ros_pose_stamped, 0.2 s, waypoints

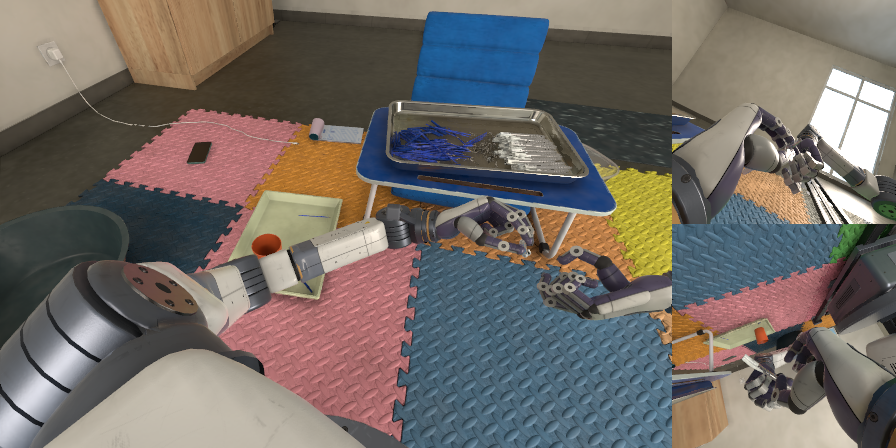R 571 4 322, 18 98 0, -70 12 -71, 11, tips 17 28 107, 17 66 108, 6 43 74, -10 40 66, -22 39 60. L 550 55 354, -17 -99 0, -77 13 -63, 4, tips 15 -37 124, 24 -56 125, 7 -57 125, -10 -43 56, -22 -41 51. Base. Head 42 46. Camera 110 54 735, 51 47 -72, 67 -74 0
right_pose: {position: {x: 0.5710, y: 0.0043, z: 0.3223}, orientation: {x: -0.627, y: 0.327, z: 0.212, w: 0.674}}
right_gripper: {position: 0.0114}
right_thumb: {thumb_x: 0.0171, thumb_y: 0.0283, thumb_z: 0.1066}
right_index: {index_x: 0.0173, index_y: 0.0659, index_z: 0.1082}
right_middle: {middle_x: 0.0061, middle_y: 0.0435, middle_z: 0.0743}
right_ring: {ring_x: -0.0096, ring_y: 0.0402, ring_z: 0.0661}
right_little: {little_x: -0.0215, little_y: 0.0391, little_z: 0.0595}
left_pose: {position: {x: 0.5504, y: 0.0549, z: 0.3540}, orientation: {x: 0.249, y: -0.662, z: 0.610, w: 0.359}}
left_gripper: {position: 0.0039}
left_thumb: {thumb_x: 0.0155, thumb_y: -0.0373, thumb_z: 0.1242}
left_index: {index_x: 0.0239, index_y: -0.0557, index_z: 0.1255}
left_middle: {middle_x: 0.0066, middle_y: -0.0567, middle_z: 0.1251}
left_ring: {ring_x: -0.0100, ring_y: -0.0430, ring_z: 0.0559}
left_little: {little_x: -0.0216, little_y: -0.0415, little_z: 0.0512}
base: {forward: 0.0000, left: 0.0000, turn_left: 0.000}
head: {pan: 0.737, tilt: 0.802}

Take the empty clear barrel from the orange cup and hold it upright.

right_pose: {position: {x: 0.5703, y: 0.0105, z: 0.3212}, orientation: {x: -0.596, y: 0.344, z: 0.199, w: 0.698}}
right_gripper: {position: 0.0115}
right_thumb: {thumb_x: 0.0170, thumb_y: 0.0279, thumb_z: 0.1065}
right_index: {index_x: 0.0172, index_y: 0.0652, index_z: 0.1080}
right_middle: {middle_x: 0.0061, middle_y: 0.0435, middle_z: 0.0747}
right_ring: {ring_x: -0.0097, ring_y: 0.0396, ring_z: 0.0661}
right_little: {little_x: -0.0210, little_y: 0.0390, little_z: 0.0598}
left_pose: {position: {x: 0.5509, y: 0.0549, z: 0.3535}, orientation: {x: 0.257, y: -0.646, z: 0.625, w: 0.354}}
left_gripper: {position: 0.0000}
left_thumb: {thumb_x: 0.0171, thumb_y: -0.0493, thumb_z: 0.1202}
left_index: {index_x: 0.0226, index_y: -0.0499, index_z: 0.1235}
left_middle: {middle_x: 0.0058, middle_y: -0.0510, middle_z: 0.1224}
left_ring: {ring_x: -0.0102, ring_y: -0.0433, ring_z: 0.0556}
left_little: {little_x: -0.0212, little_y: -0.0415, little_z: 0.0512}
base: {forward: 0.0001, left: -0.0001, turn_left: 0.000}
